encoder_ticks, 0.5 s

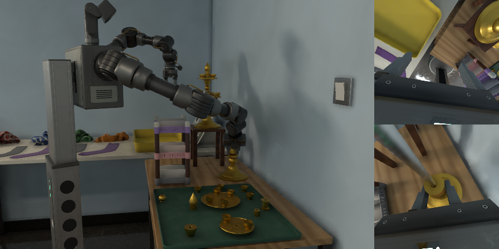R joints 59 38 -69 59 -49 7 45, 676 -281 138, 36 53 -77, 83 -56 0, 38. L joints 124 22 -125 84 -72 33 148, 588 243 438, 0 0 -100, 0 -100 0, 110. Torso joints 845. Base. Camera -355 -1553 545, 50 85 -16, 86 -51 0
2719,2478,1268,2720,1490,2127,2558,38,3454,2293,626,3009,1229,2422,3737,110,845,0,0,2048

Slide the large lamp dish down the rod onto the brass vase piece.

2719,2500,1276,2752,1481,2122,2568,49,3455,2294,627,3011,1228,2421,3739,110,845,0,0,2048
